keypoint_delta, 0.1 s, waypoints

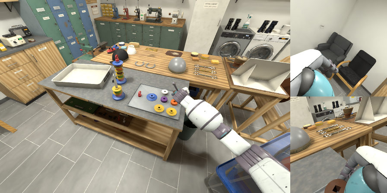R 278 645 696, -25 75 61, 92 -1 39, 33, tips 21 20 153, 22 93 155, 9 55 79. L -508 69 320, -52 52 68, 80 0 61, 119, tips 21 14 152, 30 -130 154, 6 -130 154. Base. Head -2 45. Camera 688, 0 70 71, 100 0 0

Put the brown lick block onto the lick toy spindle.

R490483499514501506486501494t501515498i502485498m500500500 L500500499500500501500500501 B500500501
